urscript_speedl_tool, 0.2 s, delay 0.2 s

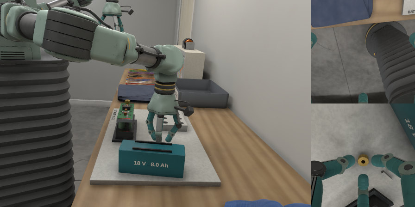R 36 325 668, 0 100 1, -95 0 -31, 30, tips 0 -23 147, 20 11 146, -20 12 146. L -212 48 1219, 0 100 0, 47 0 -88, 142, tips 0 82 147, 71 -41 147, -71 -41 147. Base. Camera 379, 2 30 95, 100 -6 0

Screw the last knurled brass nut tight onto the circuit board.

speedl(in_tool([0.000, 0.000, 0.048, 0.00, 0.00, 0.00]), a=5) # right
rq_move(200) # right
set_thumb([0.000, 0.000, 0.000]) # right
set_index([0.000, 0.000, 0.000]) # right
set_middle([0.000, 0.000, 0.000]) # right
speedl(in_tool([0.000, 0.000, 0.000, 0.00, 0.00, 0.00]), a=5) # left
rq_move(0) # left
set_thumb([0.000, 0.000, 0.000]) # left
set_index([0.000, 0.000, 0.000]) # left
set_middle([0.000, 0.000, 0.000]) # left
set_base([0.000, 0.000, 0.00])
